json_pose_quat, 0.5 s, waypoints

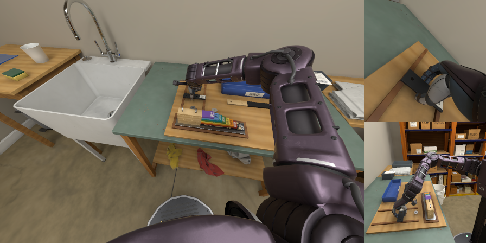R 624 -159 879, -1 -2 -100, 94 -34 0, 31, tips 13 17 104, 20 60 105, 5 60 105, -9 36 47, -18 35 42. Base. Camera 126 -15 1305, 61 -11 -79, -18 -98 0
{"arm": {"position": [0.624, -0.159, 0.879], "rotation": [0.007, 0.817, 0.576, -0.011], "gripper": 0.031, "thumb": [0.013, 0.017, 0.104], "index": [0.020, 0.060, 0.105], "middle": [0.005, 0.060, 0.105], "ring": [-0.009, 0.036, 0.047], "little": [-0.018, 0.035, 0.042]}, "base": [0.000, 0.000, 0.000]}

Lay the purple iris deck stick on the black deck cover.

{"arm": {"position": [0.601, -0.154, 0.920], "gripper": 0.046, "thumb": [0.013, 0.010, 0.104], "index": [0.020, 0.069, 0.105], "middle": [0.005, 0.069, 0.105], "ring": [-0.009, 0.035, 0.051], "little": [-0.017, 0.033, 0.047]}}
